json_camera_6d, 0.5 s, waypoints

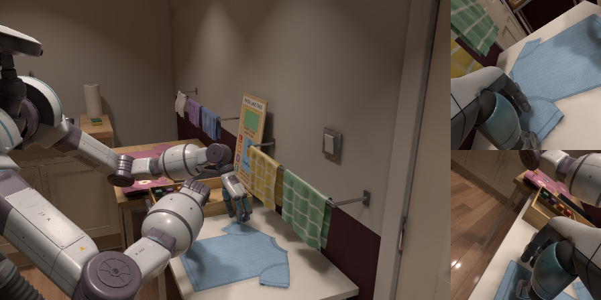R -147 306 1325, 3 94 35, -34 -32 88, 36, tips 21 30 153, 30 86 154, 6 86 155. L 41 255 1461, 7 95 31, -58 -21 78, 38, tips 21 -28 153, 30 -87 155, 6 -87 154. Base. Camera 1543, -1 -95 -31
{"right": {"position": [-0.147, 0.306, 1.325], "rotation": [-0.940, 0.145, -0.308, -0.340, -0.322, 0.884], "gripper": 0.036, "thumb": [0.021, 0.030, 0.153], "index": [0.030, 0.086, 0.154], "middle": [0.006, 0.086, 0.155]}, "left": {"position": [0.041, 0.255, 1.461], "rotation": [-0.810, 0.237, -0.537, -0.582, -0.213, 0.785], "gripper": 0.038, "thumb": [0.021, -0.028, 0.153], "index": [0.030, -0.087, 0.155], "middle": [0.006, -0.087, 0.154]}, "base": [0.000, 0.000, 0.000]}

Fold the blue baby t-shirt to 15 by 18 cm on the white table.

{"right": {"position": [-0.147, 0.315, 1.329], "rotation": [-0.940, 0.149, -0.308, -0.341, -0.320, 0.884], "gripper": 0.036, "thumb": [0.022, 0.029, 0.154], "index": [0.030, 0.086, 0.154], "middle": [0.006, 0.085, 0.154]}, "left": {"position": [0.042, 0.265, 1.463], "rotation": [-0.810, 0.238, -0.536, -0.582, -0.212, 0.785], "gripper": 0.036, "thumb": [0.021, -0.029, 0.153], "index": [0.030, -0.087, 0.155], "middle": [0.006, -0.086, 0.154]}, "base": [0.000, 0.000, 0.000]}
